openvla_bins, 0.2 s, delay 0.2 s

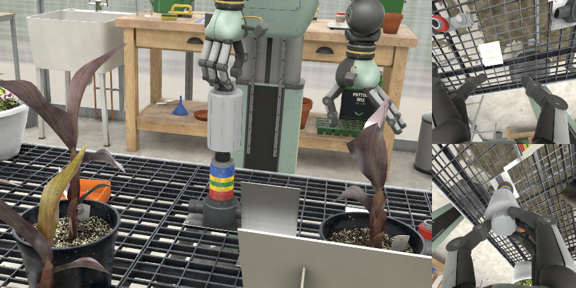R 20 -135 1120, -5 93 36, -62 26 -74, 36, tips 0 -28 145, 23 15 145, 0 26 147, -23 15 145. L 298 -45 1177, -3 94 34, -87 -19 45, 59, tips 0 39 145, 23 -102 129, 0 -37 147, -23 -102 129. Base. Camera 1337, 4 -94 -34

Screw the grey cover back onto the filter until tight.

128 128 128 128 128 128 43 128 128 128 128 128 128 128 128 128 128 128 128 128 128 128 128 128 128 121 128 128 128 128 128 128 128 128 128 128 128 128 128 128 128
